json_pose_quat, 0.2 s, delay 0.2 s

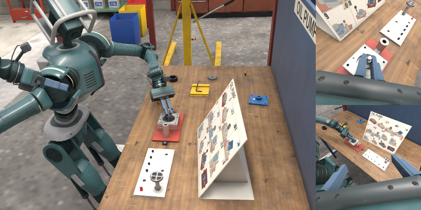R 170 -388 1285, 68 47 -56, 68 -68 26, 110. L 453 3 946, 37 -68 -64, -88 -48 1, 11. Base. Camera 692 -1251 1743, -19 84 -51, 98 18 -8
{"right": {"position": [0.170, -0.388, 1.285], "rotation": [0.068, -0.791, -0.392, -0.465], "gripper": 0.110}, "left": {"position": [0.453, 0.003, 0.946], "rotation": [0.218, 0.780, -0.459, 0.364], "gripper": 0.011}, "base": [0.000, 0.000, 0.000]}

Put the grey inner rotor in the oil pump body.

{"right": {"position": [0.170, -0.389, 1.285]}, "left": {"position": [0.452, 0.003, 0.941], "rotation": [0.219, 0.780, -0.459, 0.364], "gripper": 0.000}}
